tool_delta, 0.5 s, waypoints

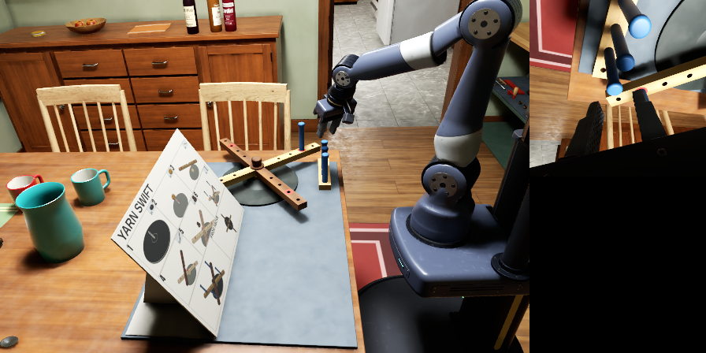R 152 559 1105, -19 92 34, -88 -1 -48, 35. Base. Camera 721, -3 54 84, 100 6 0

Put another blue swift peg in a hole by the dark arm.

R505497549501501500500 B500500500
